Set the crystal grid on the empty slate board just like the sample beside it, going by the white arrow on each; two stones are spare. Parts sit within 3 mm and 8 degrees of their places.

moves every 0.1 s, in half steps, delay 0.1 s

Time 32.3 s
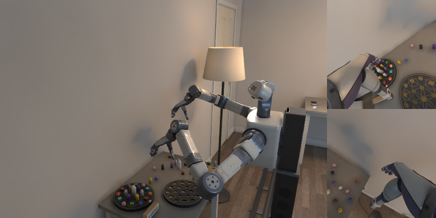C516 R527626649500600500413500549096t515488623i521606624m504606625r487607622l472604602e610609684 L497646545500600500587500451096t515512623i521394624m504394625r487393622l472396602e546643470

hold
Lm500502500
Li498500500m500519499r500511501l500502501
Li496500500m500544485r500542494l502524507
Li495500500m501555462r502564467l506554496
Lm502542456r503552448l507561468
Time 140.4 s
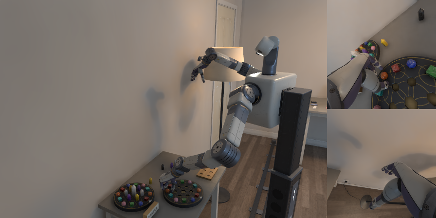C516 R563566686500600500435500576096t515488623i521606624m504606625r487607622l472604602e653550691 L501701543500600500592500460026t515482624i515425626m507457570r490459563l479460557e563608476

Ll500500502
Lr500500502
hold
L500498500l500500501
L499492502
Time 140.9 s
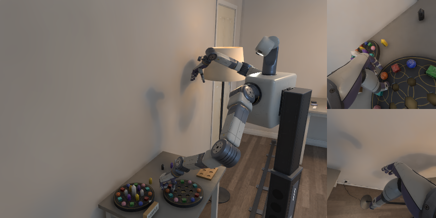C516 R563566686500600500435500576096t515488623i521606624m504606625r487607622l472604602e653549691 L501701543500600500592500460027t515482625i515424626m507456574r490460566l479461559e563608476

L496482505
L482468516500496500500
L466454533500492500500
L446452553500488500500
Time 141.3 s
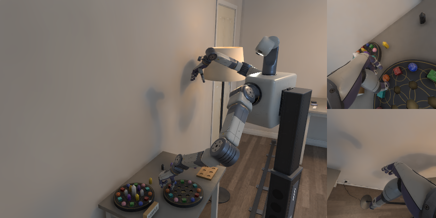C516 R563566686500600500435500576096t515488623i521606624m504606625r487607622l472604602e653549691 L499696545500600500592500462027t515482625i515424626m507456574r490460566l478461560e562606476

L430462570500488500500e445518550
L419480580500486500500
L416498581500486500500
L426510575500486500500
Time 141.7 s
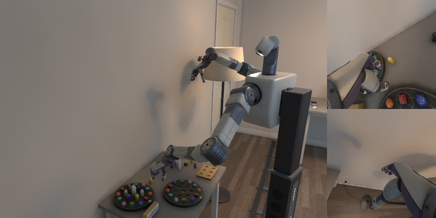C516 R563566686500600500435500576096t515488623i521606624m504606625r487607622l472604602e653550691 L486690559500600500595500470027t515482625i515424626m507456574r490460566l478461560e553609484

L441512561500488500500
L459510543500492500500
L480508522
L492504508
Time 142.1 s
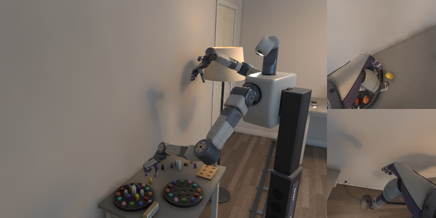C516 R563566686500600500435500576096t515488623i521606624m504606625r487607622l472604602e653549691 L475693570500600500597499476027t515482625i515424626m507456574r490460566l478461560e548619500

hold
hold
hold
hold
L500518500500498500500t500488500i500513500
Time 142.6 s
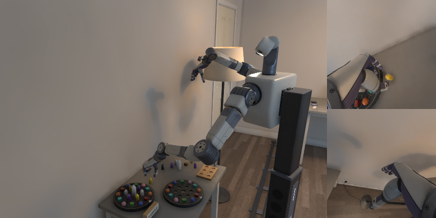C516 R563566686500600500435500576096t515488623i521606624m504606625r487607622l472604602e653550691 L475693570500600500597500476027t515482625i515424626m507456574r490460566l478461560e548620501

L502534501500496500500
L502542501t500488500i500514500
L500534500t500495499i500507499
L501524498t500496500
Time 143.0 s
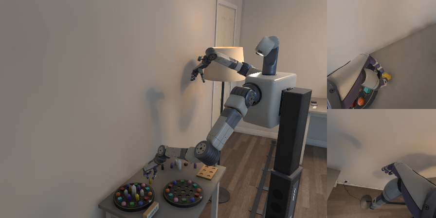C516 R563566686500600500435500576096t515488623i521606624m504606625r487607622l472604602e653550691 L475699570500600500598500478008t515470625i515437626m507456574r490460566l478461560e549622504

L501514498t500499500i501505499
Lt501494498i502510497m500500499r500500498l501500499
Lt501489496i502515495m500500497r500500497l501500497
Li502512496
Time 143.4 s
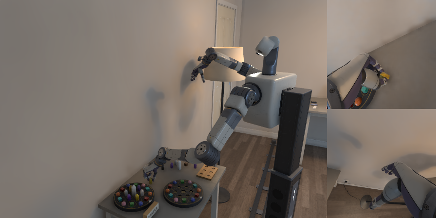C516 R563566686500600500435500576096t515488623i521606624m504606625r487607622l472604602e653550691 L475701570500600500598500478006t515470624i516441625m507456573r490460565l479461559e550624505

Lm500500497r500500497l501500497
Lt501487496i502512496m500500497r500500497l501500498
L500494500i502513496m500500497l501500498
L500482500t501487496m500500497r500500497l500500498
L503464497m500500497l500500498
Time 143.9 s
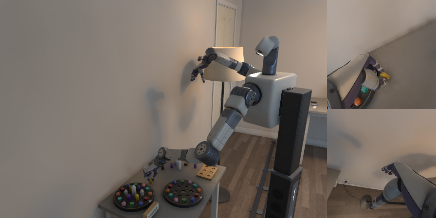C516 R563566686500600500435500576096t515488623i521606624m504606625r487607622l472604602e653550691 L475701570500600500598500478005t515469624i516441625m507456569r490460561l479461555e550624505

L512448492500502500500t502489497i502512496m500500497r500499497l500500498
L531442479500506500500t501490497i501511496m500500497l500499498e497456442
L555444463500510500500t501491498i501510497m500500497r500499498
L578462447500514500500t501492498i501509497m500499498
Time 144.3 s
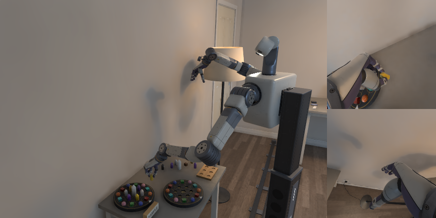C516 R563566686500600500435500576096t515488623i521606624m504606625r487607622l472604602e653550691 L478692568500600500597500477005t515469624i516441626m507456565r490460558l479460553e549619498

L595480437500516500500r499499499l500499499
L601494433500516500500t501492498i501508497
L604498432501516498500t501493498i501507498r499499499l500499499
L604500432501516498500r500498499
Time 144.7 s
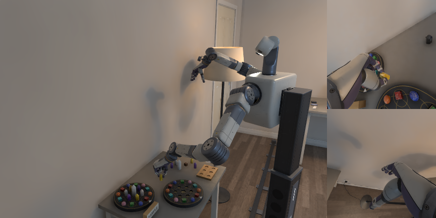C516 R563566686500600500435500576096t515488623i521606624m504606625r487607622l472604602e653549691 L494687557499600500595501467006t515470624i516441625m507455563r490459557l478459551e555608481

L602502431500516500500t501491498i501508498e564448434
L602508431498516499500
L602518431498514499500
L593526438498514499500t501493498i501508497
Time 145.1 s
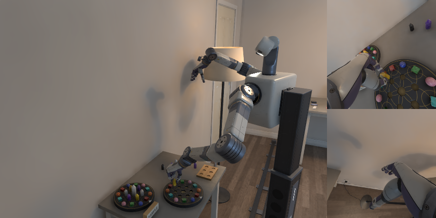C516 R563566686500600500435500576096t515488623i521606624m504606625r487607622l472604602e653550691 L514687544499600500591501457006t515469624i516441626m507455563r490457556l478459551e567598468

L577532448500512500500t501495499i501506498l500500501
L551526468501510498500t501496499i501505498m500500501r500501501
L527520483501506498500t501495499m500501502r500501502l501500502
L507510494t501493498i501506498
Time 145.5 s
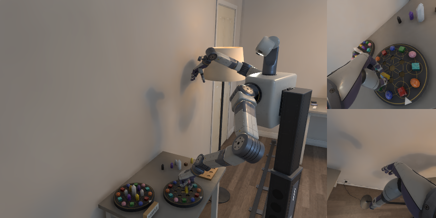C516 R564566686500600500435500576096t515488623i521606624m504606625r487607622l472604602e653550691 L529692534500600500587500450007t516470624i516441625m507455563r490457556l478459551e582595462

L501506498t500491498i501508498m499500500l501500500
Lt500489497i501510497r500499499l500500499
Li502511497m500499498r500499498
Lt501491498i502510497
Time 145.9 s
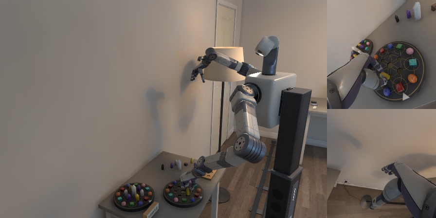C516 R563566686500600500435500576096t515488623i521606624m504606625r487607622l472604602e653550691 L530694533500600500586500449006t515469624i516441626m506455564r490458558l479459552e583595462

Lt501492498i501509497
L499506502502500501500t501493498i501508497
L498514504503502503500t501494498i501506498
L499520502t501495499m500500501r500500501
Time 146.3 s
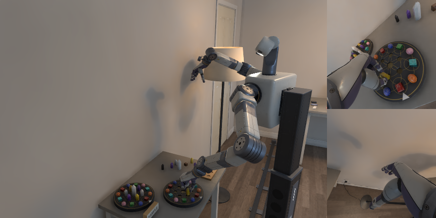C516 R563566686500600500435500576096t515488623i521606624m504606625r487607622l472604602e653550691 L530694533500600501586500449006t515469624i516441625m507455563r490457556l478459551e583596462

L499520502t501492498i501507498
L500516500t501490497i501509497
L500510500t501489497r500500499
Li501510497m500500499
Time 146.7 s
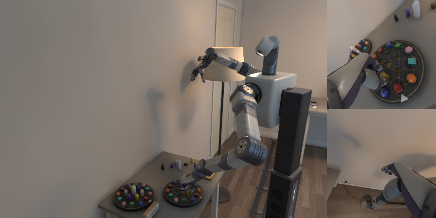C516 R563566686500600500435500576096t515488623i521606624m504606625r487607622l472604602e653550691 L530697533499600502586502449007t516469624i516441625m507455564r490457557l478459552e585599464

L500502500
hold
hold
Lt501495499i501505499
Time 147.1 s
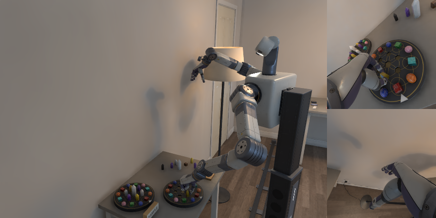C516 R563566686500600500435500576096t515488623i521606624m504606625r487607622l472604602e653550691 L530698533499600502586502449006t516469624i516441625m507455563r490457556l478459551e585600464

Lt501500500i500500499
Lt500502500i500498500
Lt500504500i500496500
Lt499510500i499487500m500500502r500501502l500501502
Lt499514500i499485500m500503504r500502504l500501504
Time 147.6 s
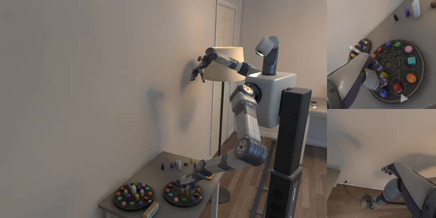C516 R563566686500600500435500576096t515488623i521606624m504606625r487607622l472604602e653550691 L530698533499600501586502449010t516471624i516439626m507455563r490457556l478459551e585600464

Lt500508500m500501507r500501503l500501503
Li500495500m499500506r500501506l501501505
Lm499500506
Lm500500504r500501505l501501504
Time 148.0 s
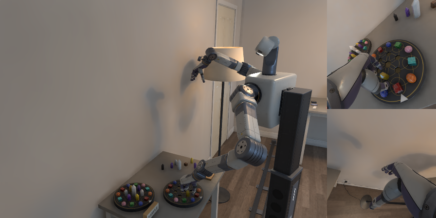C516 R563566686500600500435500576096t515488623i521606624m504606625r487607622l472604602e653550691 L530698533499600502586502449027t515482624i515424626m507456569r490459561l478460555e585600464

L500498500m500500503l500500502
hold
L500494500
L500486500
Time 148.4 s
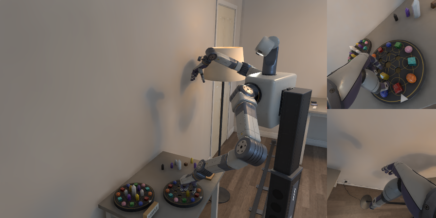C516 R563566686500600500435500576096t515488623i521606624m504606625r487607622l472604602e653550691 L530698533499600502586502449027t515482624i515424626m506456574r490460566l479461559e585600464

L507478509500502500500
L517474525500508500500
L533478549500516500500e480492500
L550488574500524500500
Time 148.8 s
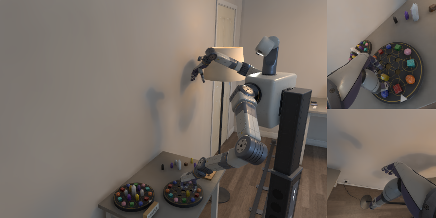C516 R563566686500600500435500576096t515488623i521606624m504606625r487607622l472604602e653550691 L531694535499600502585502447027t515482624i515424626m506456574r490460566l479461559e584598463

L562496593500526500500
L567498601500528500500
L570498605499528497500
L570500605499528497500
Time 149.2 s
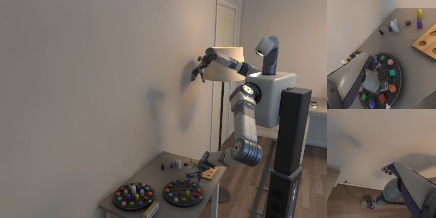C516 R563566686500600500435500576096t515488623i521606624m504606625r487607622l472604602e653549691 L542693551499600502575502434027t515482624i515424626m506456574r490460566l479461559e581602466

L570500605501526498500e478560545
L571500603500526500500
L571500603500528500500
L570500605500528500500
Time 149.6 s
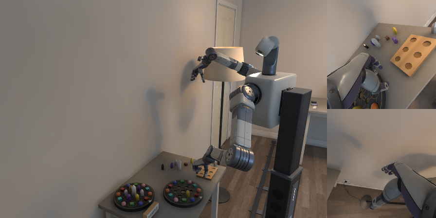C516 R563567686500600500435500576096t515488623i521606624m504606625r487607622l472604602e653550691 L556693571499600501562501422027t515482624i515424626m506456574r490460566l479461559e577614474

L569500602501528498500
L571500603499526497500
L570498605498526499500
L570498605500528500500
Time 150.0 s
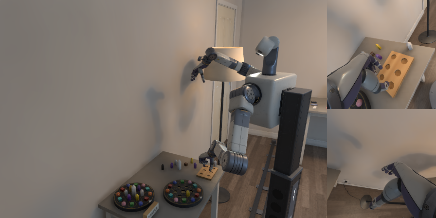C516 R563566686500600500435500576096t515488623i521606624m504606625r487607622l472604602e653550691 L569693591500600501547501412027t515482624i515424626m506456574r490460566l479461559e577627488

L567500601500528500500e498552589
L565500596501528498500
L554500580500524500500
L539500556500518500500
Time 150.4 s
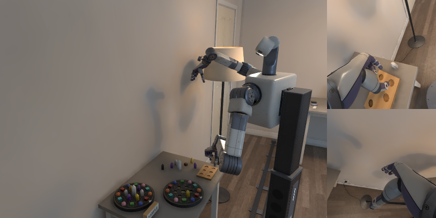C516 R563566686500600500435500576096t515488623i521606624m504606625r487607622l472604602e653550691 L583693610500600500530500405027t515482624i515424626m506456574r490460566l479461559e578638505

L522500529500510500500
L510498513501504498500
hold
hold
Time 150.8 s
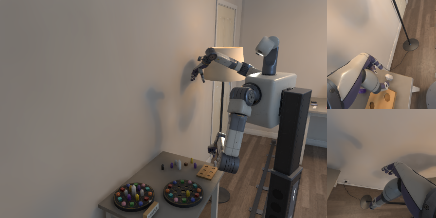C516 R563566686500600500435500576096t515488623i521606624m504606625r487607622l472604602e653550691 L588693618500600500521500402027t515482624i515424626m506456574r490460566l479461559e578641513

hold
hold
hold
L499518497t499489500i500513500
L499536497
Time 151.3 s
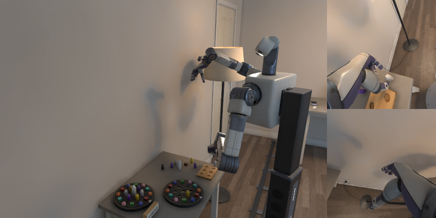C516 R563566686500600500435500576096t515488623i521606624m504606625r487607622l472604602e653550691 L588693618500600500522500402027t515482624i515424626m506456574r490460566l479461559e578641513

L499542497t500489500i501513500
L500536500
L500522500i501506498
L500512500t500498500i500502499
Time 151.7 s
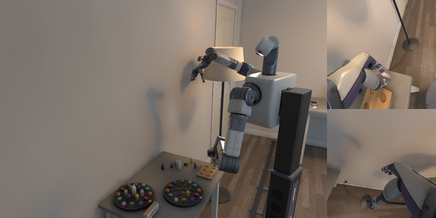C516 R563566686500600500435500576096t515488623i521606624m504606625r487607622l472604602e653550691 L588700618500600500522500402008t515470624i516438626m506456574r490460566l479461559e579641513

Lt500500499i500502500
Lt501494498i501506499m500500499r500500499l500500499
L500502500t501489497i502512497m500500497r500500497l500500497
Lt501487496i502514495l501500497
Lm500500497r500500497
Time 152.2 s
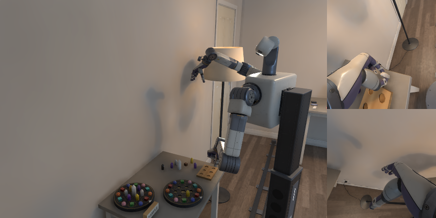C516 R563566686500600500435500576096t515488623i521606624m504606625r487607622l472604602e653550691 L588701618500600500522500402006t515469624i516441625m506456573r490460565l478461558e580641513

L500494500t501486496m500500497r500500497l501499498
L500482500m500500497l501499498
L495464496500498500500m500500497r500500497l500500498
L490448487500494500500m500500497r500500497l500500498
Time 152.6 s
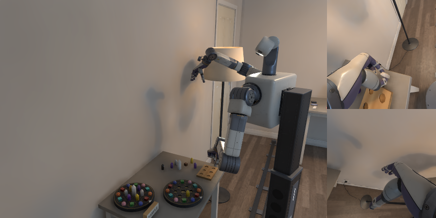C516 R563566686500600500435500576096t515488623i521606624m504606625r487607622l472604602e653550691 L588700618500600500522500402005t515469624i516441625m506456569r491460561l479460555e579641513

L478442466500488500500
L462446442500480500500m500500497r499499498l500499498
L446462420500474500500e488462423
L437480405500470500500m500500497l500499498e488450412
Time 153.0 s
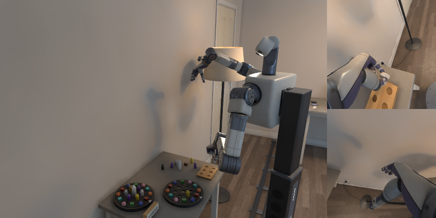C516 R563566686500600500435500576096t515488623i521606624m504606625r487607622l472604602e653550691 L584690612500600500529500404005t515469624i516441625m506456566r490460558l479460553e578639507

L430494400500470500500m500499498r500499499
L427500396499470502500
L429500397499470502500
L429500397500470500500r500499499l500499500
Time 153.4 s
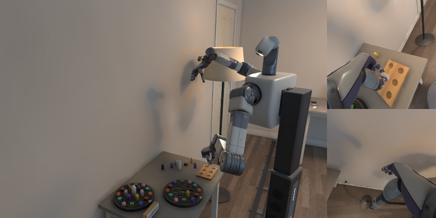C516 R563566686500600500435500576096t515488623i521606624m504606625r487607622l472604602e653550691 L571687594500600500547500412006t515469624i516441625m506455563r490459557l478459551e576628489

L429500397500470500500
L428502394498468499500
L430500395497468501500e505430443
L429500397499470502500
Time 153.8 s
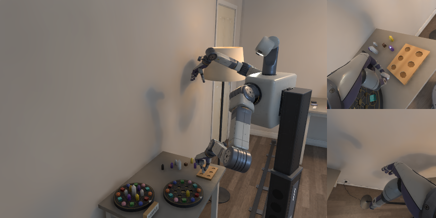C516 R563566686500600500435500576096t515488623i521606624m504606625r487607622l472604602e653550691 L557687574501600500564500423006t515469624i516441625m506455563r490458556l478458551e576614475

L431506398499470502500
L431516398499470502500
L439524410500470500500
L450530426500474500500
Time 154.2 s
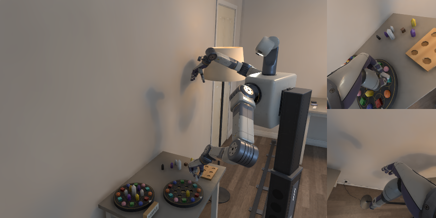C516 R563566686500600500435500576096t515488623i521606624m504606625r487607622l472604602e653550691 L544688554500600500578500437006t515469624i516441625m506455563r490458556l478458551e579602466

L465528450500480500500e519500497
L482520472
L493510491499496502500
hold
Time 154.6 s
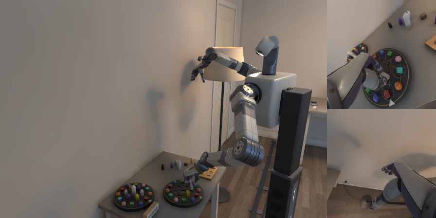C516 R563566686500600500435500576096t515488623i521606624m504606625r487607622l472604602e653549691 L536693543500600501586500449006t515469624i516441625m506455563r490458556l478458551e583601465

hold
hold
L499506502500498500500
L497514501
